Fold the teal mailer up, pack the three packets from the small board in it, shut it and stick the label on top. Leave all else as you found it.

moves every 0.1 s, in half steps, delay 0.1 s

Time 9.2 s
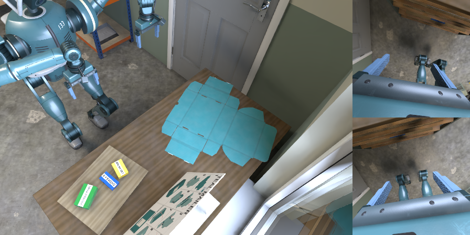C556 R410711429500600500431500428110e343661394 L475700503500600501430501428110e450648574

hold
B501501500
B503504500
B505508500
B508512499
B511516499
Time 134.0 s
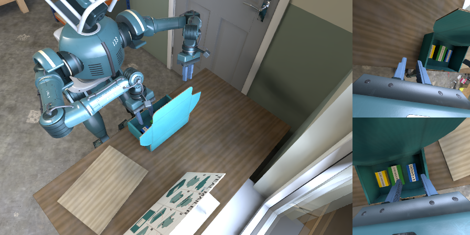C556 R478716396519596479428499431050e409672362 L524709452500593464430474433026e533690538

R500458500e500458500 L500458500e500458500
R500464500e498462500 L500464500e498462500
R500464500e498464500 L500464500e500464500
R500470500e498470500 L500468500e498468500
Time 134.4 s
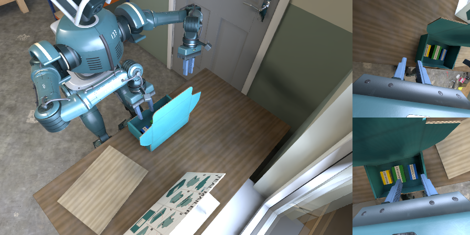C556 R478707396519596480428499431050e409663362 L524700452500593464430474433026e533682538

R500472500e500472498 L500472500e500472500
R500466500e500464498 L500464500e500464500
R500458500e498458500 L500458500e498458500
R500466500e498464500 L500466500e498462502
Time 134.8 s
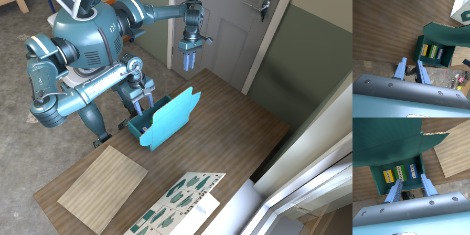C556 R478699396519596480428499431050e409655362 L524692452500593464430474433026e533674538

R500480500e500474498 L500480500e498470506
Re500488498
hold
L500502500
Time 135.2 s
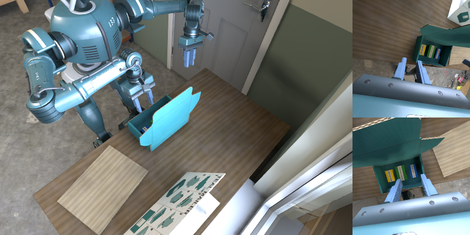C556 R478697396519596480427499431050e409652362 L524690452500593464430474433026e532670539

hold
hold
B497498500
B486494500
B471489500
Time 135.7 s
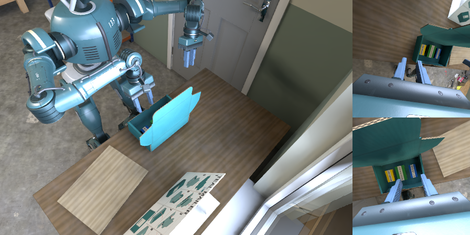C556 R477697396518596480428499431050e406652363 L523690452500593464430474433026e530670540

R496496502500500498500 B459484501
B455482501
B459484501
B469488500
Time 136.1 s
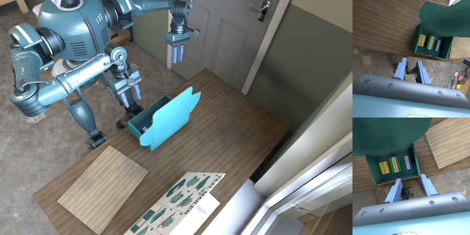C556 R460697404519596480428500431050e389652371 L506690460500593464430474433026e512670548

B484494500
hold
hold
hold
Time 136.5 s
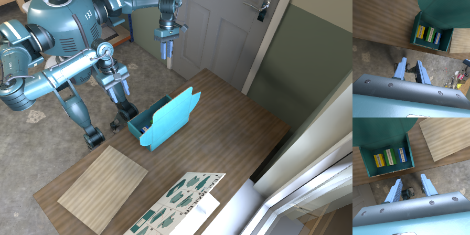C556 R454697407519596480428500431050e385652373 L500690463500593464430474433026e508670550

hold
hold
hold
R504498496500492500500 L502500494500508498500
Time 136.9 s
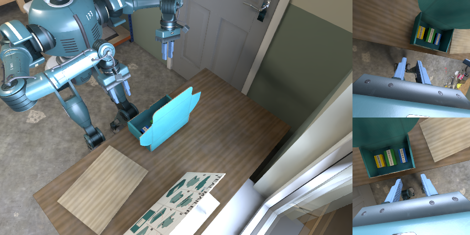C556 R454697407519596480428500431050e385652372 L500690462500593464430474433026e508670550

R506496490500484500497 L504498488500516498500
R509496484500476502500 L509498480500524496500
R511494482500468502496 L511498474502532494500
R513492483500466502500 L513498473502534494500
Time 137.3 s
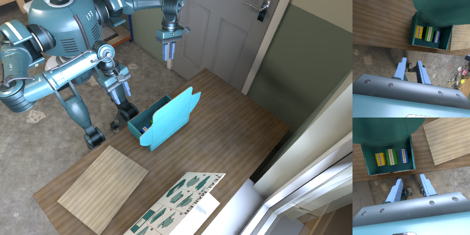C556 R456696405521596483438499421045e383652372 L501689459497593465421476444026e510671545

R513492483502466502500 L513498473500534494500
R513494483502466502500 L511498472500534492500
R513494481500466500496 L511498472500534492500
R513492481500466500500 L513498475500534494500
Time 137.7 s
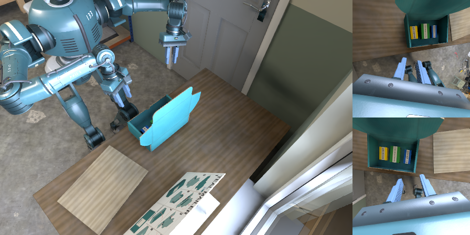C556 R459695401523597490461499408041e381654371 L504689453492594467408481466026e511672537

R513492483500466502497 L513498475500534494500
R511494482500466502500 L513498475502534494500
R511494482500464502500 L513498473502534492500
R511492480500466502500e500500500 L511498472500534492500
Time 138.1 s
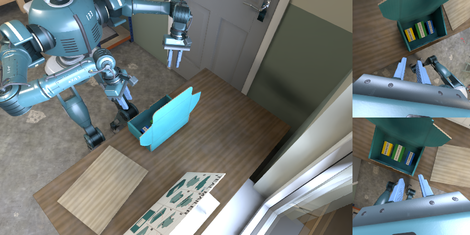C556 R461693397524597496487499401038e380655370 L507688447488595471401485492026e512672528

R513492483500466502496e504496502 L511498474500534494500
R513492483500466500500e506498502 L513498475500534494500
R511494482500466500500 L515498475500534494497
R511494482500466502500 L513498475500534494500
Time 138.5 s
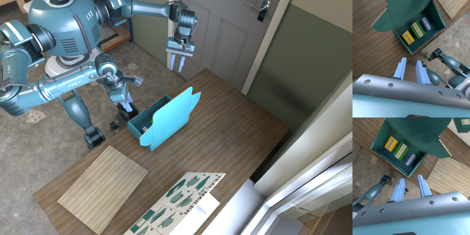C556 R464691393523597503513500401034e381655371 L510688442485596475402489518026e513671520

R511494482500466502495 L513498475502534492500
R511494480500464502500 L513498475502534492500e499474468
R509494480500464502500 L513498475500534494500e499468474
R511494480500466500500 L515496477500532494500
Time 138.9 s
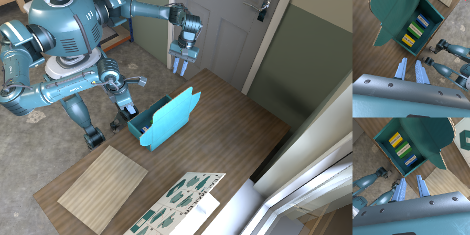C556 R466690388519598509539501408029e384656372 L512688436483597480410493543023e512667513

R511496482500466500496 L517498477500534492500
R509498480500466502500e510502506 L519502477500534492500e495482470
R509498478500468502500e522494511 L521502479500532494500e497474474
R515500465498476502500 L531504473500524496500e491476468
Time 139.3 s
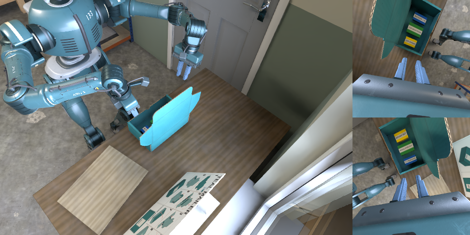C556 R468689384516598515562502422025e388655373 L516687431483597485424497565023e511662506

R522502449498486500500 L545506466500514496500e486488455
R527506435 L560510462500506496500e482488447
R527514433 L565514467e480484441
R522512445 L557512476
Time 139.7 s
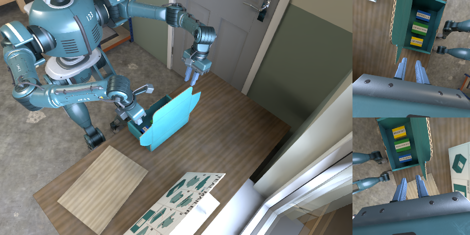C556 R473690372514598516569502428025e395654378 L527689423483598487431498572023e507659494

R516512463 L541510486
R509506480 L520506493500500498500
hold
hold
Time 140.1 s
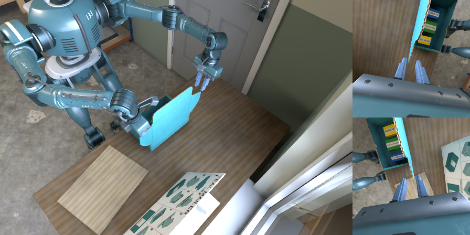C556 R476692365514598516569502428025e399654380 L534691420483598487431498573023e505658489

hold
hold
hold
L502500500
R502500500 L502500498
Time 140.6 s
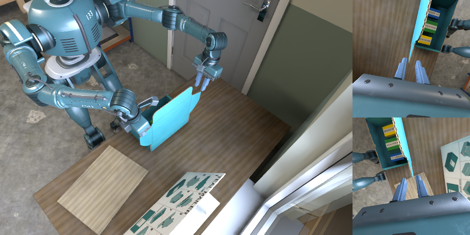C556 R476692365514598516569502427025e399654380 L534691420484598487431498572023e505658489

hold
hold
hold
R502516502 L496516498
R506534506 L494534494
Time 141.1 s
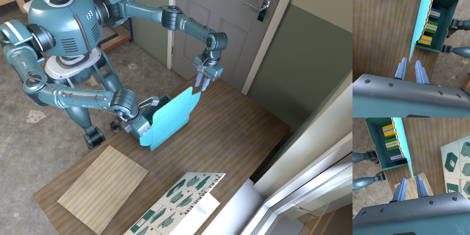C556 R476692365514598515569502427025e399655380 L534691420484598487431498572023e505658489

R510546508500502502500 L492546492
R510550510 L490548492
R508542510500502500500 L492544492
R506532506 L494532494
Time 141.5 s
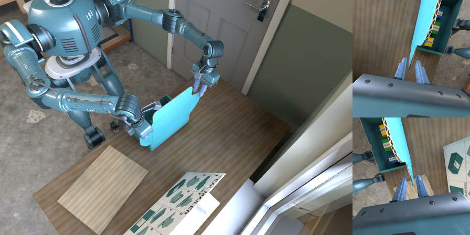C556 R478702368513598515568502427025e400660380 L532701418484598487431498572023e505664489

R502518502 L496516496500502500500
hold
hold
R500498500502502500487 L500500500500500500489
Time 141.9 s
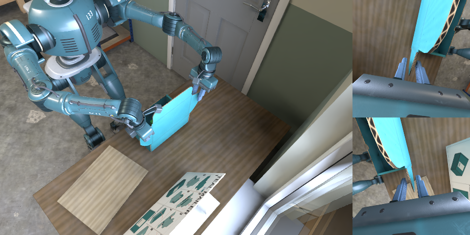C556 R479706368514598515568502426025e399662380 L532704418484598487432498573023e505665489

hold
R502500500500500500500
hold
R500500500
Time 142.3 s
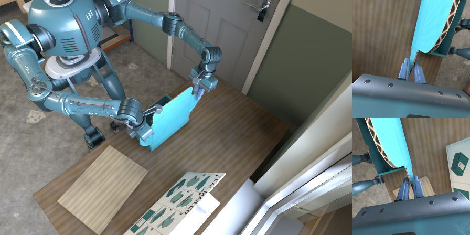C556 R479705368514598516567503426012e400662380 L532704418484598487432498573012e505665489

R500500500500500500488 L500500500500500500488
hold
hold
hold
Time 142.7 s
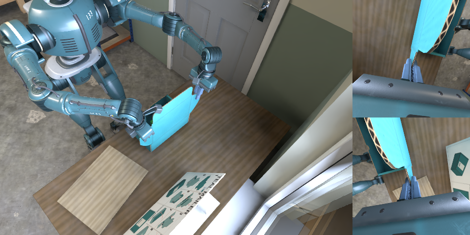C556 R479705368514598516567503426002e400661380 L531704418484598487432498573002e505665489

R500500502500502500500 L500500500500498500500
R498500504500510500500 L496500502500488500500
R496500506500522500500 L494500504500478500500
R496500510498530500500 L492500506498470500500
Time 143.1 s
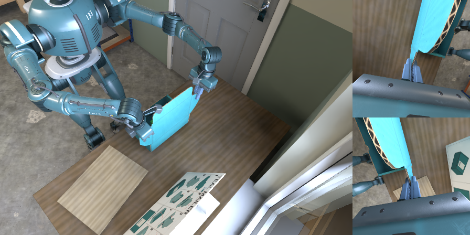C556 R478705368514598515563502422002e398662379 L531704418484598487427498568002e506666491

R496500510500534500500 L490500506498466500500
R496500512500534500500e481492487 L488500506498466500500
R496500512500534500500e480490489 L488500504498464500500
R496500512500536500500e482498491 L488500504498464500500e509504524
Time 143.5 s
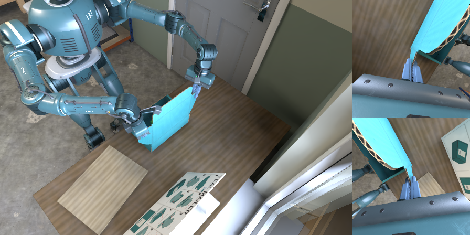C556 R477705370518598509542501409002e393661376 L529704420490598483412499548002e509668498

R496500512500536500500 L486500503498466500500
R498500512500534498500 L486500501498466500500
R497500514498534498500 L486500501496464500500
R499500516498536498500 L486500501496464500500
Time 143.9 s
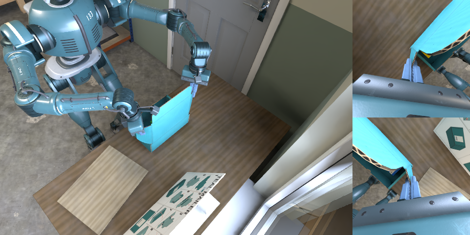C556 R476705373521598503516499401002e390661374 L527704421496598480403501522002e510669503

R499500514500536498500 L486500501496466500500
R499500514500534498500 L486502501496466500500
R499502514500534498500 L486502501496466500500
R499502516500534496500 L486502499496466500500
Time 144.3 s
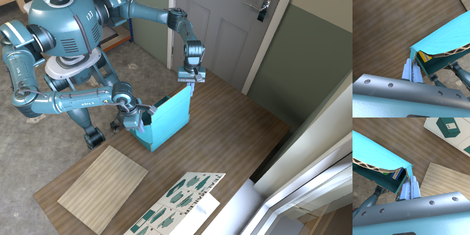C556 R476706376523597495489498401002e389661373 L524705421503597477400502495002e511670506

R501502514498534496500 L484502499494466500500
R501502514498534496500e502492502 L484502499494466500500e502498510
R501502514500534496500e502488502 L486502497494466500500
R501502514500534496500e508492504 L486502497494466500500
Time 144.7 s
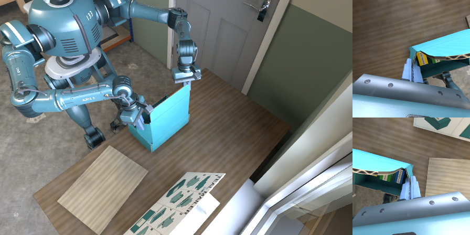C556 R476706378524596488463497407002e389660373 L521705422511596476405503469002e511670508

R503502516498534494500e508500504 L486502499494466498500
R503502514498534494500 L486502497492466498500
R503502514498534492500 L486502497492468500500
R504502512500532492500 L486504495492468500500
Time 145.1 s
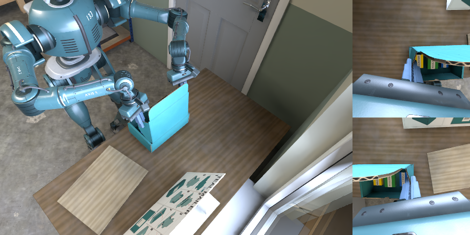C556 R476706381524595480440498420002e390660374 L518705421519595475417502445002e511671508

R506504512500532492500 L486504495490466500500
R505504514498534492500 L486504495490466500500
R501504514496532492500 L486504497490470498500
R495510516491520486500 L486510503484480491500
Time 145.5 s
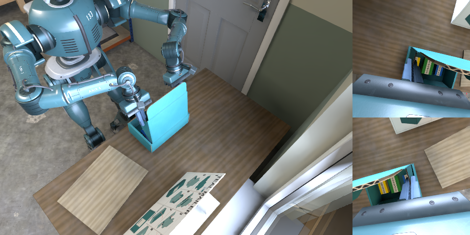C556 R477707384524593472421501439002e393660376 L516706421526593475434499425002e511673507

R487516517481506479500 L482516511479492483500e505512536
R483520519477500477500 L479518517477498479500
R483522519475498479500 L479520519477500479500
R483526517475498479500e492510496 L481524517477504477500
